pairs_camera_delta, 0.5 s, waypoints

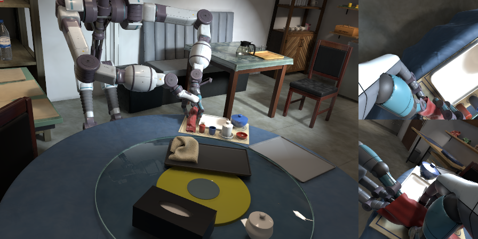R 78 -25 1832, 8 91 41, 99 -1 -17, 36, tips 22 32 152, 30 87 154, 6 90 154. L 95 -60 1891, -17 53 -83, -4 -85 -53, 0, tips 25 -47 154, 29 -68 154, 5 -63 156. Base. Camera 794, 9 -90 -43

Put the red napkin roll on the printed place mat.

R: position x=+0 y=-1 z=+0 grip=-10 thumb thumb_x=+0 thumb_y=+5 thumb_z=+0 index index_x=+0 index_y=-6 index_z=+0 middle middle_x=+0 middle_y=-5 middle_z=+0 | L: position x=+0 y=+1 z=-1 rotation rx=-0.1 ry=+0.0 rz=-0.4 thumb thumb_x=-3 thumb_y=-10 thumb_z=-3 index index_x=+0 index_y=+6 index_z=-2 middle middle_x=+1 middle_y=+6 middle_z=-2 | base forward=+0 left=+0 turn_left=+0.0
